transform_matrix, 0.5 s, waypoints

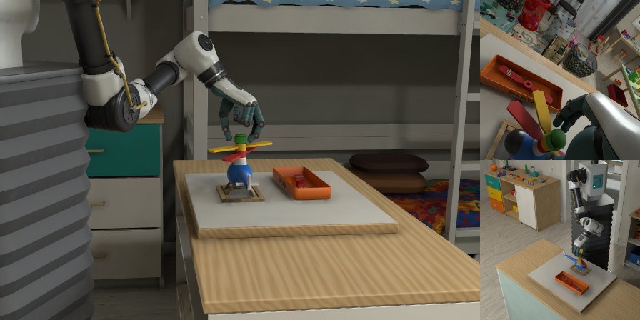R 465 -318 168, -1 0 -100, 30 -95 0, 36, tips 15 22 124, 24 72 125, 6 72 125, -10 42 58, -22 41 53. Base. Camera -952 -856 419, 92 35 -20, 36 -93 2
matrix: 0.954 0.301 -0.005 0.465 0.301 -0.954 0.003 -0.318 -0.004 -0.005 -1.000 0.168; gripper: 0.036; thumb: 0.015 0.022 0.124; index: 0.024 0.072 0.125; middle: 0.006 0.072 0.125; ring: -0.010 0.042 0.058; little: -0.022 0.041 0.053
base: 0.000 0.000 0.000

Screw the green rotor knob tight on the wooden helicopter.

matrix: 0.222 0.975 -0.004 0.464 0.975 -0.222 -0.003 -0.320 -0.004 -0.003 -1.000 0.168; gripper: 0.037; thumb: 0.015 0.021 0.124; index: 0.024 0.073 0.125; middle: 0.006 0.073 0.125; ring: -0.010 0.041 0.064; little: -0.022 0.040 0.058
